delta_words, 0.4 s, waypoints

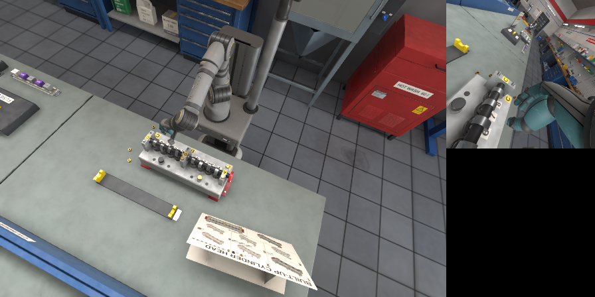R -156 791 492, 0 100 0, -78 0 62, 24, tips 13 21 105, 20 57 105, 5 58 105. Base. Camera 990, 9 87 48, 99 -10 0

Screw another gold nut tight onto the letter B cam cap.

R left 90 down 79 away 117 cw 26 tipright 1 open 1t500500500i500500500m500500500
